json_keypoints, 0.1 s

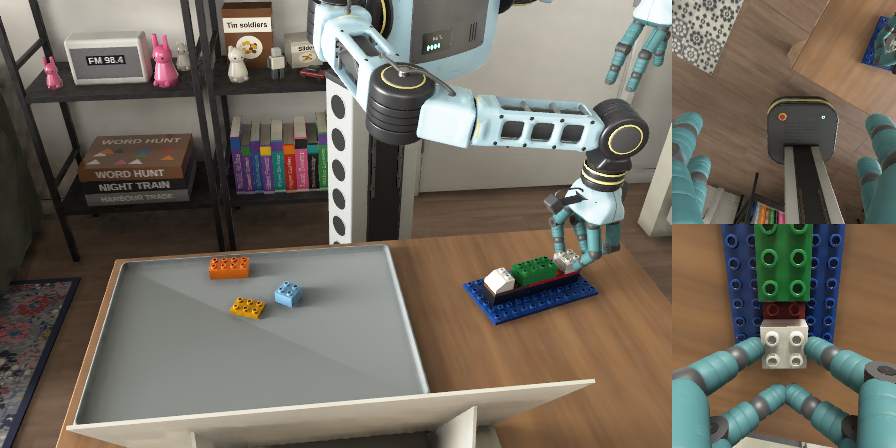R 534 -82 53, -1 -2 -100, -97 24 0, 25, tips 19 -20 130, 19 21 131, -19 6 126, -19 -5 126. L 453 116 288, 0 0 -100, 0 -100 0, 112, tips 19 66 131, 19 -66 131, -19 -66 131, -19 66 131. Base. Camera 938 -831 655, -67 46 -58, 57 82 -1
{"right": {"points": [534.8, -80.3, 173.3, 555.8, -87.4, 53.2, 512.4, -76.8, 53.3], "thumb": [18.8, -20.1, 130.4], "index": [18.6, 20.8, 130.7], "middle": [-18.6, 6.0, 126.0], "ring": [-18.6, -4.7, 125.7]}, "left": {"points": [452.7, 115.5, 407.6, 452.6, 49.7, 287.6, 452.6, 181.4, 287.7], "thumb": [18.6, 66.1, 131.0], "index": [18.6, -66.1, 131.0], "middle": [-18.6, -66.1, 131.0], "ring": [-18.6, 66.1, 131.0]}, "base": [0.0, 0.0, 0.000]}

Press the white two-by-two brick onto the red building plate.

{"right": {"points": [534.8, -81.0, 168.3, 548.5, -85.8, 48.2, 519.4, -78.6, 48.4], "thumb": [18.7, -3.7, 124.0], "index": [18.6, -6.1, 118.8], "middle": [-18.6, -5.9, 119.5], "ring": [-18.6, 7.1, 119.2]}, "left": {"points": [453.5, 115.3, 407.4, 453.3, 49.6, 287.3, 453.3, 181.3, 287.5]}, "base": [-0.1, 0.2, 0.000]}
